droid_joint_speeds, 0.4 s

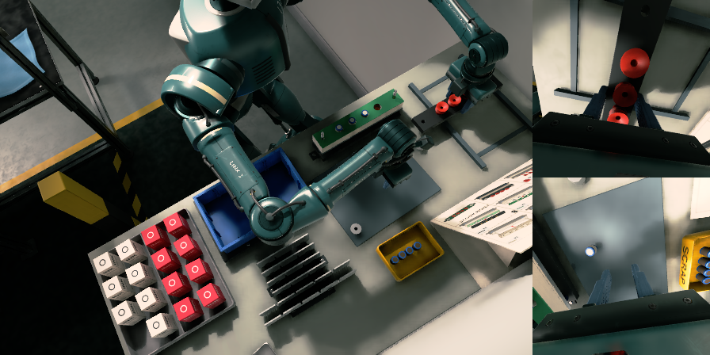R joints 86 36 -84 98 87 -94 6, 473 -140 71, 0 -1 -100, 83 -56 1, 36. L joints 89 23 -91 64 89 -88 96, 582 149 53, 0 0 -100, 82 -57 0, 48. Torso joints 355. Base. Camera 479 -546 1028, -26 28 -92, 89 43 -13

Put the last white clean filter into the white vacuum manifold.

[-0.06, -0.31, -0.03, 0.01, -0.06, 0.03, 0.32, 0.67, 0.00, 0.00, 0.00, 0.00, 0.00, 0.00, 0.00, 0.66, -0.001, 0.000, 0.000, 0.000]
